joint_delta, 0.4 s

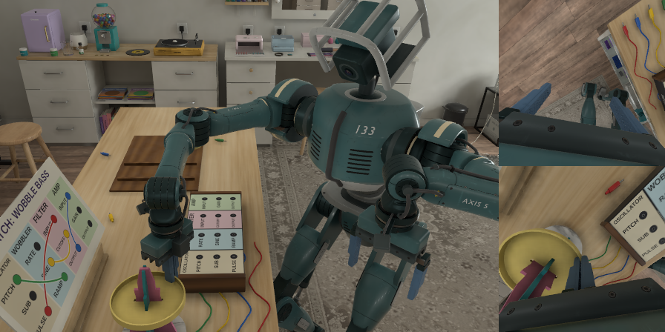R joints 93 15 -94 59 -86 88 121, 587 -100 133, 1 1 -100, -98 -21 -1, 1. L joints 109 64 -90 118 105 -101 56, 377 268 234, 0 0 -100, 0 -100 0, 110. Torso joints 296. Base. Camera 979 488 787, -64 -59 -49, -69 73 2

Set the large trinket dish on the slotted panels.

R474496490494490478498499 L500500500499500500500500 B500500500
